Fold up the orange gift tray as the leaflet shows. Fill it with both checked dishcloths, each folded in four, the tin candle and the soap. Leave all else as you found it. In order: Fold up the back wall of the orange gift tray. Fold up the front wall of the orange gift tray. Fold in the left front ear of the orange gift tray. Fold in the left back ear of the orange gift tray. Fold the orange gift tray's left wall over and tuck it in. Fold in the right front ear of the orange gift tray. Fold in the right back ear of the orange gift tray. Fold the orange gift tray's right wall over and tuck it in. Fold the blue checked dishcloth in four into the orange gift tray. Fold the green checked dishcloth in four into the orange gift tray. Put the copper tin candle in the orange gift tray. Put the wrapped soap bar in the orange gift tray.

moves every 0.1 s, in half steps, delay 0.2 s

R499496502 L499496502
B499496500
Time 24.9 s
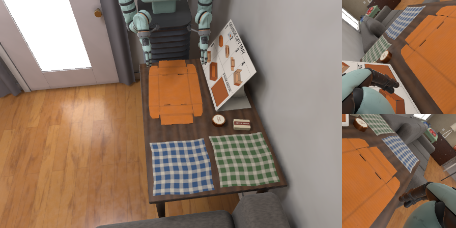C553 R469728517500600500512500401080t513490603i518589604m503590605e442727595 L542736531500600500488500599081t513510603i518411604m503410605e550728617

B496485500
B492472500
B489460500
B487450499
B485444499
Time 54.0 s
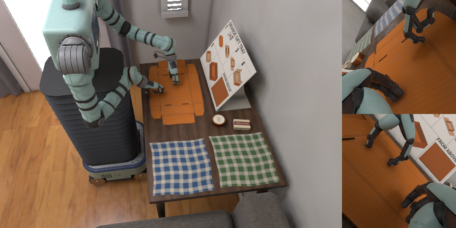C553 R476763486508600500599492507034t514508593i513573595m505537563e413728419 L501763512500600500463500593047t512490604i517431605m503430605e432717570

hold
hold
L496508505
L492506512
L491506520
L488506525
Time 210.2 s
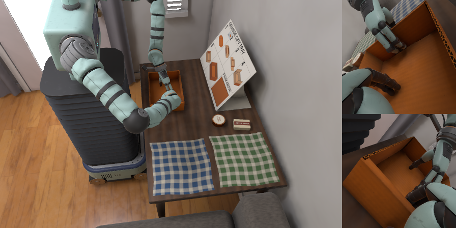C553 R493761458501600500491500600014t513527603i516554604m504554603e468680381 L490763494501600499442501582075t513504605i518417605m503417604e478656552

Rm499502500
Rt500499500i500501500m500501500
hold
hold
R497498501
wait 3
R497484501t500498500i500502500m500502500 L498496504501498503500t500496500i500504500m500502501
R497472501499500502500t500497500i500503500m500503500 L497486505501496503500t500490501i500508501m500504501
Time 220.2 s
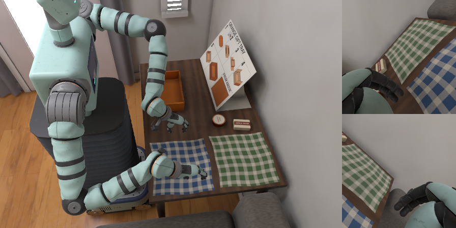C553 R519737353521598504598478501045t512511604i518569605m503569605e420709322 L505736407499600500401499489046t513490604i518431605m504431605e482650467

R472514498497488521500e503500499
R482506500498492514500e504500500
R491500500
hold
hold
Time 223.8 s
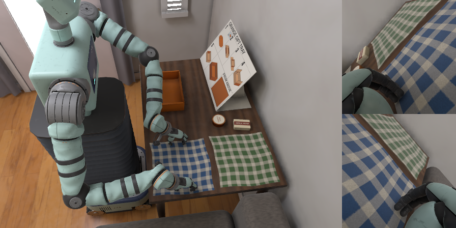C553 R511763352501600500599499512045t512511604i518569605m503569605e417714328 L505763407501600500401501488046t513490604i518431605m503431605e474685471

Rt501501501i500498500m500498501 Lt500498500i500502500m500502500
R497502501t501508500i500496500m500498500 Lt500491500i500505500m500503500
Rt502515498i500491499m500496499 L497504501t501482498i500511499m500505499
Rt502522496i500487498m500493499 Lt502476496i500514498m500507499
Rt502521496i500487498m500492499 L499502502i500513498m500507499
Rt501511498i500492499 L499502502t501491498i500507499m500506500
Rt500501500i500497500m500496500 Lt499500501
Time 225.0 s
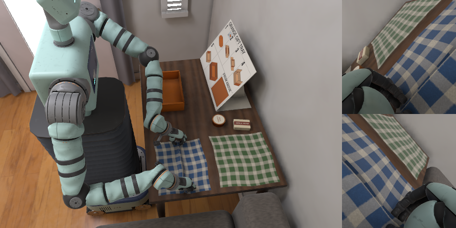C553 R511764352501600500599499512013t514530602i517554604m504558604e418714328 L505763407502600500401502489013t514470603i518446604m504443604e474685471

Rt500496501
Rt500494501i500503501m500501501 Lt499505502i500497501m500499501
Rt500491502i500506501m500504501 Lt499509502i500494501m500496501
Rt499489502i500508501m500505501 Lt499511502i500492501m500494501
Rt499489501i500508501m500505501 Lt500512501i500492501
R498504499t500489501i501507501m500505501 Lt500512501i500493500m500495500
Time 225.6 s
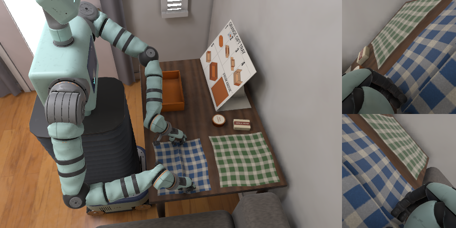C553 R511763352501600500599499512017t513526603i517555605m504557605e418714328 L505763407502600500401502489016t513473603i518445605m504443605e474685471

Rt500489500i501505500 L497504501t500512500m500496500
Rt500490501m500504501 Lt500511501i500496500
R497502501t500494501i500502500m500501501 Lt500505501i500501501m500501501
R497502501t500503500i500497500m499500500 Lt501492500i500505500m500502500
Rt501514498i499490499m500496499 Lt502479496i500512498m500506499
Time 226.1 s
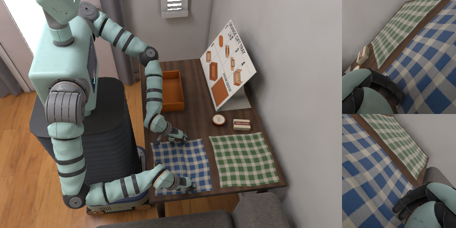C553 R511763352501600500599499512034t513516604i518563605m504562605e418714328 L505763407501600500401501488034t513483604i518436605m504437605e474685471

Rt502524494i499484497m500493498 L496502503t503469490i500519495m500509497
Rt503530490i499482494m501491497 L499502502i499516495m500509497
Rt503523491i500485495m500491498 Lt501488496i499509498m500506499
R497500501t501508498i500494499m500495500 L497500501t500499501i500503500m500502501
R497500501t500501500i500498500m500499501 L496502503t500502501i500501500m500500501
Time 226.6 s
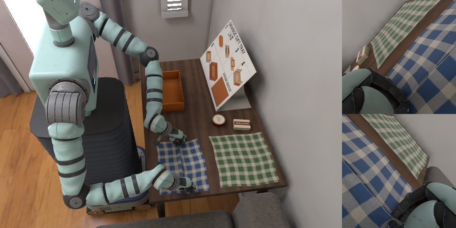C553 R511764352501600500599499512005t514535600i517549603m504556603e418714328 L505764407501600500401501488002t514462599i518450603m504445603e474685471

Rt499499501i500499500m500500501 Lt499504502m500500501
Rt499497502i500500501m500500501 Lt499504502i500500501
R499504502t499495502i500501501 Lt499505502i500498501m500499501
Rt499495502i500502501 Lt499504502
L497504501t500504501i500497501m500499501
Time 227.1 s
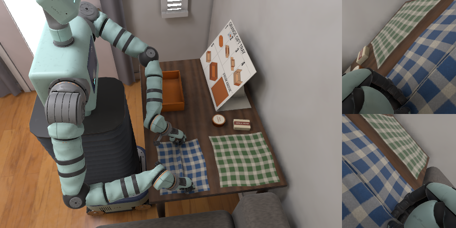C553 R511764352501600500599499512003t514535601i517549603m504552603e418714328 L505764407502600500401501489004t514465602i517450603m504447603e474685471

Rt500495501i500504501m500502501 Lt500505501i500497501m500498501
Rt499492502i500505502m500503502 Lt500508502i500495502
R498504499t499490503i500507502m500504502 L497504501t499510502m500497501
Rt500490503m500505502 Lt499510502i501494501
Rt500491502i501507502 Lt499510501i501494501m500497501
Rt500490501i501506501m500505501 Lt500510501i501493501m500497501
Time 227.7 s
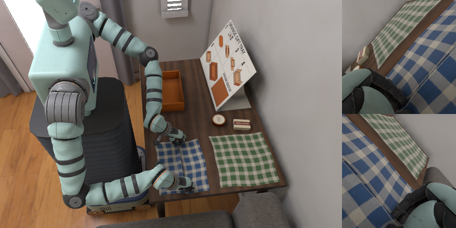C553 R511764352501600500599499512008t513531603i517550604m504552604e418714328 L505763407502600500401502489009t513469603i517449604m504447604e473685471

R497504501t500490501i501506501 L497504501t500510502
Rt500493501i501504501m500501501 Lt500504502i500499501m500500501
Rt500498500i500501500m500501500 L499504502t501493499i500504499m500502500
R500504500t501510498i500493498m500497499 Lt502481494i499512496m500506498
Rt502520494i499487496m500494498 Lt503472488i499518493m500509496
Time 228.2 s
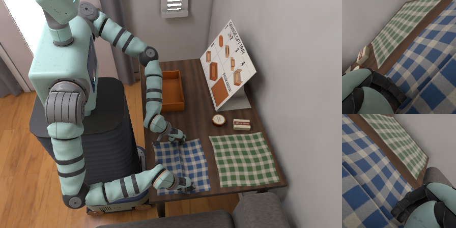C553 R511763352501600500599499512021t513523604i518556605m504556605e418714328 L505763407501600500401501489020t512477604i518444605m504444605e474685471

Rt503528489i499482493m500491497 L499502502t503476489m500508497
Rt503524489i499485494m500492497 L497500501t503481491i499513495m500506498
Ri499487494m500494498
Rt502519491i500487495 L496502503t502483492i500513496m500505499
R497502501t502517492i500488495m500496499 Lt502486494i501511496m500504499
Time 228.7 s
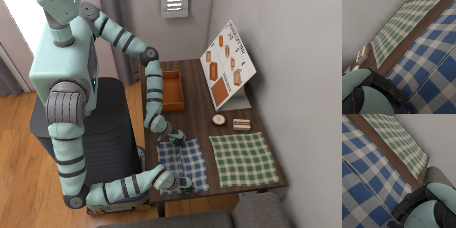C553 R511764352501600500599499512002t514534601i517548603m504550603e418714328 L505764407501600500401501489001t513465601i517452603m504451603e474685471

Rt502514494i501489496 Lt501490497i501509498m500503500
R499504502t501510497i499492498m500497500 L497504501t500494498i500506499m500502500
Rt500506498i500494499m500499500 Lt500497500i500504500m500501501
Rt500507498m500499500
Rt501511496i500492497m500497499 Lt500497499
Rt501513495i499490497m500496499 Lt500494499i499504499m500502500
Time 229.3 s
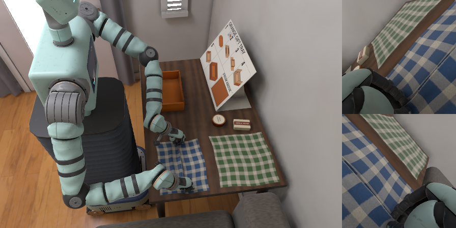C553 R511764352501600500599499512002t514534602i518547604m503549604e418714328 L505763408502600500401502488001t514466603i518452604m503452604e474685471

R497504501t502522489i499484493m500493497 Lt501488495i499509497m500504499
Rt503524487i499483492m500492497 L497504501t502481491i499513494m501506497
Rt503525487 L497504501t503475487i499518492m501509496
R498504499i500482492 Lt503475486i499518491
Rm501493497
Rt503526486m501492496 Lt503474486i498519491
Ri500481491 L497502501m500509496
R498502499
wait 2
R498492499 L496492498m500509495
R498480499 L496480498e501504507
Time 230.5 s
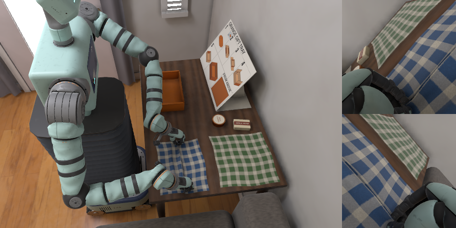C553 R511763352501600500599499512000t513534603i516547604m503547604e418714328 L505763408501600500401501489000t515465603i519452605m504453605e474685471

R499468502m501492497 L500470500502498501500t502473485e500508515
R498462504499500502500 L497464501i497520490e499510517
R497460501 L496460503499500502500e499508517
R499458502t503527486m500492496 L498460504e502500514
R499456502 L499458502e507490508
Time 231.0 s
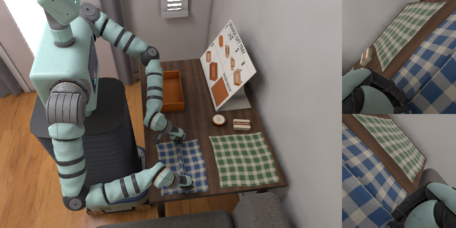C553 R511758352500600500599500512000t513534603i516547605m504547604e418713327 L505758407500600501401501488000t515465603i519452605m504454604e474686473

R500456500i500480490 L500456500m500508496e511484505
R502456501 L502456501
R503454504i500479490 L501456503
R501456503t503527485m500491496 L501456503
R500456504 L500456504
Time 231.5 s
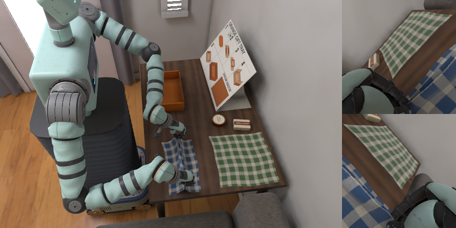C553 R512747352500600500599500512000t514535603i518548605m504547604e420711323 L505747407500600500401500488000t515465603i518452605m504455604e476683477

R503458508 L501458507
R505460509 L503460508e513476506
R504462511 L501464512e515468507
R502466514 L502466514e514470509
R502468514i499479490 L502468514
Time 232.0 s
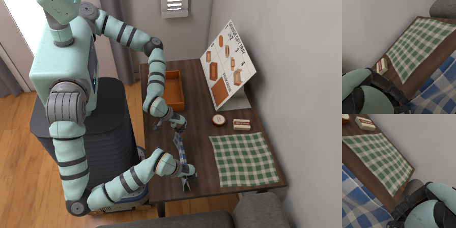C553 R513736353500600499599500512000t514535603i517548605m503546605e424708320 L506736408500600500401500488000t515465603i518452605m504455604e479678479

R501474512 L501474512
R501482507 L499482506
Rm501491495 L498492504
hold
hold
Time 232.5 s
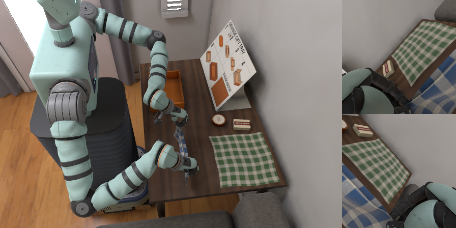C553 R514729356500600499599500512000t514534603i518547605m503547605e429706319 L507729411500600500401500488000t515465603i518452605m504455604e481673482

hold
hold
L498498504
hold
hold
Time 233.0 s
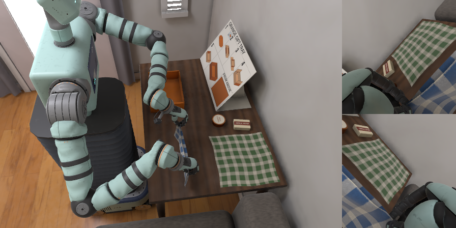C553 R514729356500600500599500512000t514534603i519547605m503546604e429706319 L507729411500600500401500488000t515465603i518452605m504455604e481673482

hold
hold
R489496510501500503500 L489496508501500503500
R481496518500500504500 L481496518500500504500
R477496520499500506500 L477498520499500506500
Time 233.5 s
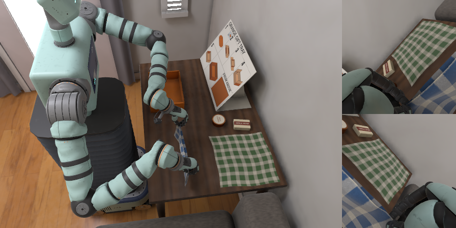C553 R514729356500600500599500512000t514534603i519547605m503546604e429706319 L507729411500600500401500488000t515465603i518452605m504455604e481673483

R476496522499500506500 L475498521499500506500
R474498523498500508500 L474496523499500506500
R473498525498500508500 L474496523498500508500
R473496525498500508500 L473498525500500509500
R472496527500500509500 L472498527500500509500
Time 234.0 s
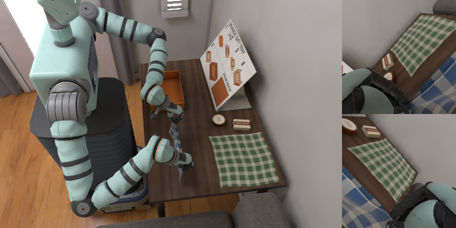C553 R508729361494600499599506512000t514534603i519547605m503546604e429706319 L501729416495600500401495488000t515464603i518452605m504455603e482673488

R472496527500500509500 L471498529498500508500
R469496530498500508500e507506508 L469498530498500508500
R466498530498500508500e504508511 L466498530500500509500
R465500532500500509500 L465498532500500509500
R463500536500500509500 L463500536500498509500
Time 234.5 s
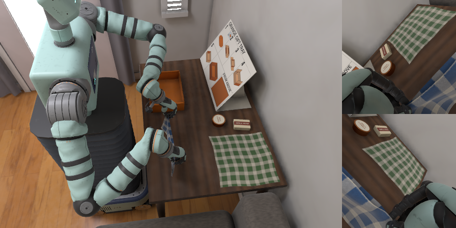C553 R501729367487599498598513512000t514534603i519547605m503546604e430707320 L495729422488599498401488488000t515464603i518452605m504456603e482673495

R462502535498500508500t503528485 L463504538500498509500
R463504536498500508500 L463506536500500509500
R468506536500500509500 L466506535500500509500
R478508534500500509500i497479489 L476508533499500511500
R487510533499500511500 L487512532499500511500
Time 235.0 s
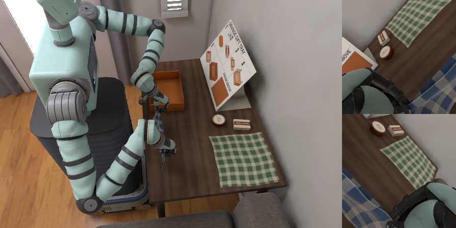C553 R491730377479598497597521511000t514534603i519547605m503546604e432709323 L484730432479598498403479488000t515464603i518452605m504456603e481673504

R503518532499498513500m501490495 L504520530499500513500
R518528528498500514500 L519528531499500513500
R529528522499500513500 L529530522499500511500
R535524514498500508500e525512527 L533526513498500508500
R538520509500500504500 L538520509497500505500
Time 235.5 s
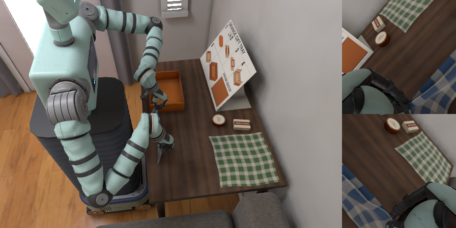C553 R489736385468595496594532511000t515534604i519547605m504546605e439711329 L483735441469595497406469488000t515464603i518452605m504456603e477676514

R539516507501500503500 L540516508498500504500
R541516506 L541516506501500503500
R541516506499500502500 L541518506499500502500
R540518505 L540518505499500502500
R538520504499500502500 L539520507499500502500
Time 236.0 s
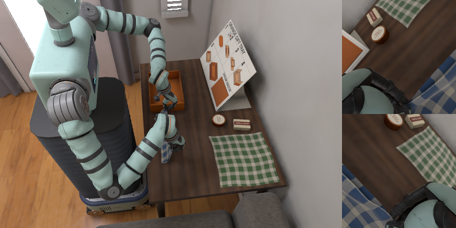C553 R500742388463593495592537511000t515534604i519547605m504546605e446713335 L493742443463593496408463488000t515464603i518452605m504456603e475679515

R535520505501500503500 L535520505499500502500
R533520504501500503500 L533520504499500502500
R531522504499500502500 L531522504499500502500
R531520505499500502500 L531524505499500502500
R529520505 L529522505499500502500
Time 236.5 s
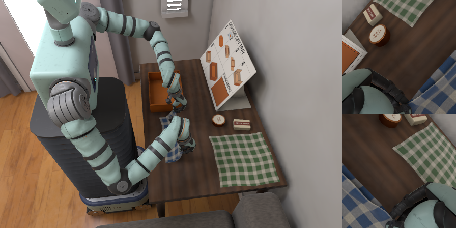C553 R511748389459591495591541511000t515534604i519547605m504546604e453712340 L504748444460592496409460489000t515464603i518452605m504456603e474682513

R527520504499500502500 L527520504499500502500
R524520505 L524520505499500502500
R522520504499500502500 L522520504498500504500
R521520503500500504500 L522520504500498504500
R521520503500500504500 L521520503500498504500
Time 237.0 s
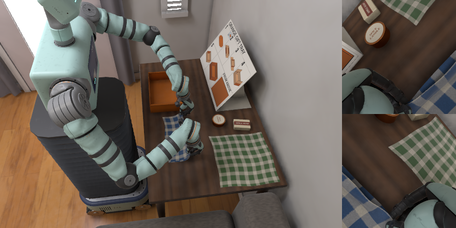C553 R519755390457590495589543511000t515534604i519547605m504546604e458712345 L512755445457590496410457489000t515464603i518452605m504456603e474685508

R518518504 L518518504
R514514502499500502500 L514516502499500502500
R508506502 L508508502
hold
hold
